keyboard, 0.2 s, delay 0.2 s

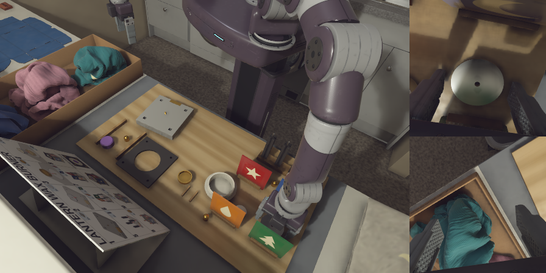R -270 513 908, 0 100 0, 56 0 -83, 94. L 233 691 254, 0 100 1, 81 1 -59, 82. Base. Camera 720, 4 78 63, 100 -6 0

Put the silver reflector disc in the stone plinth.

L> f4
